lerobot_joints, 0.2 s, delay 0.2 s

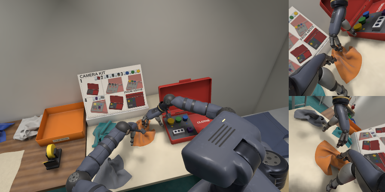R joints 75 23 -79 65 95 -57 -34, 647 -53 65, 0 0 -100, 37 93 0, 93, tips 15 -7 125, 21 97 127, 4 105 125, -13 103 122, -28 102 104. L joints 74 35 -82 90 63 -54 23, 618 86 69, 0 0 -100, -82 57 0, 96, tips 15 8 124, 21 -102 125, 4 -103 125, -13 -103 122, -28 -102 103. Torso joints 648. Base. Camera -77 249 977, 72 -26 -64, -39 -92 -7
{"right_j1.pos": 75.0, "right_j2.pos": 23.5, "right_j3.pos": -78.6, "right_j4.pos": 64.5, "right_j5.pos": 95.0, "right_j6.pos": -56.9, "right_j7.pos": -34.3, "right_grip.pos": 97, "right_thumb_x.pos": 15.3, "right_thumb_y.pos": -7.2, "right_thumb_z.pos": 124.5, "right_index_x.pos": 21.1, "right_index_y.pos": 97.4, "right_index_z.pos": 126.7, "right_middle_x.pos": 3.8, "right_middle_y.pos": 105.1, "right_middle_z.pos": 125.5, "right_ring_x.pos": -12.7, "right_ring_y.pos": 103.1, "right_ring_z.pos": 121.8, "right_little_x.pos": -27.8, "right_little_y.pos": 102.0, "right_little_z.pos": 103.6, "left_j1.pos": 74.0, "left_j2.pos": 35.0, "left_j3.pos": -81.7, "left_j4.pos": 89.7, "left_j5.pos": 62.9, "left_j6.pos": -54.0, "left_j7.pos": 23.5, "left_grip.pos": 100, "left_thumb_x.pos": 14.8, "left_thumb_y.pos": 8.4, "left_thumb_z.pos": 124.1, "left_index_x.pos": 20.8, "left_index_y.pos": -102.0, "left_index_z.pos": 125.5, "left_middle_x.pos": 4.0, "left_middle_y.pos": -102.7, "left_middle_z.pos": 125.4, "left_ring_x.pos": -12.7, "left_ring_y.pos": -102.8, "left_ring_z.pos": 121.7, "left_little_x.pos": -28.1, "left_little_y.pos": -101.9, "left_little_z.pos": 103.3, "t1.pos": 648.1, "forward.pos": 0.0, "left.pos": 0.0, "turn_left.pos": 0.0}

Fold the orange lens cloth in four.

{"right_j1.pos": 75.4, "right_j2.pos": 24.8, "right_j3.pos": -78.9, "right_j4.pos": 66.8, "right_j5.pos": 93.7, "right_j6.pos": -56.3, "right_j7.pos": -30.9, "right_grip.pos": 88, "right_thumb_x.pos": 15.3, "right_thumb_y.pos": -2.5, "right_thumb_z.pos": 124.6, "right_index_x.pos": 21.1, "right_index_y.pos": 100.0, "right_index_z.pos": 125.8, "right_middle_x.pos": 3.9, "right_middle_y.pos": 97.1, "right_middle_z.pos": 125.4, "right_ring_x.pos": -12.7, "right_ring_y.pos": 98.3, "right_ring_z.pos": 121.8, "right_little_x.pos": -27.8, "right_little_y.pos": 98.2, "right_little_z.pos": 105.0, "left_j1.pos": 73.2, "left_j2.pos": 34.2, "left_j3.pos": -81.9, "left_j4.pos": 89.5, "left_j5.pos": 59.7, "left_j6.pos": -54.4, "left_j7.pos": 27.9, "left_grip.pos": 87, "left_thumb_x.pos": 14.8, "left_thumb_y.pos": 2.1, "left_thumb_z.pos": 124.3, "left_index_x.pos": 20.8, "left_index_y.pos": -96.5, "left_index_z.pos": 126.1, "left_middle_x.pos": 4.0, "left_middle_y.pos": -96.9, "left_middle_z.pos": 125.3, "left_ring_x.pos": -12.7, "left_ring_y.pos": -96.3, "left_ring_z.pos": 121.7, "left_little_x.pos": -28.1, "left_little_y.pos": -98.9, "left_little_z.pos": 105.3, "t1.pos": 648.1, "forward.pos": -0.1, "left.pos": 0.0, "turn_left.pos": 0.0}
